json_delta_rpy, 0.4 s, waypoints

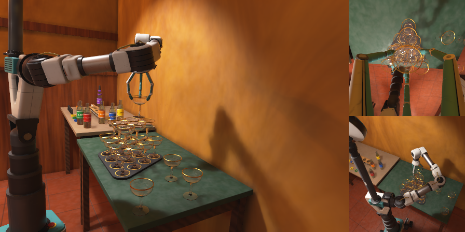R 494 -245 366, 0 1 -100, -67 -75 0, 81, tips 0 -46 199, 41 24 199, -40 23 199. Base. Camera -309 -1207 534, 74 65 -20, 67 -74 7

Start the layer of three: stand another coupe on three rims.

{"arm": {"position": {"x": 0.8, "y": 1.4, "z": -15.6}, "grip": 0.38, "thumb": {"thumb_x": 0.0, "thumb_y": 12.9, "thumb_z": -1.8}, "index": {"index_x": -16.0, "index_y": -10.1, "index_z": -2.7}, "middle": {"middle_x": 15.9, "middle_y": -9.3, "middle_z": -2.7}}, "base": {"forward": 0.0, "left": 0.2, "turn_left": 0.0}}
